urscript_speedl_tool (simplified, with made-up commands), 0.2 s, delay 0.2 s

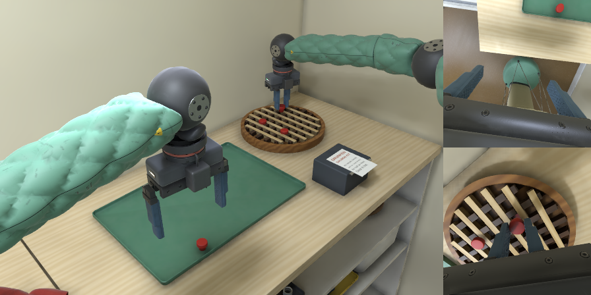R 183 702 1358, 0 100 0, 92 0 40, 25. L -69 472 538, 0 100 0, 81 0 59, 110. Camera 769, -2 54 84, 100 4 0

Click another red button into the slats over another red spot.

right: speedl(in_tool([0.005, -0.007, 0.020, 0.00, 0.00, 0.00]), a=5)
right: rq_move(255)
left: speedl(in_tool([0.000, -0.001, 0.000, 0.00, 0.00, 0.00]), a=5)
left: rq_move(0)
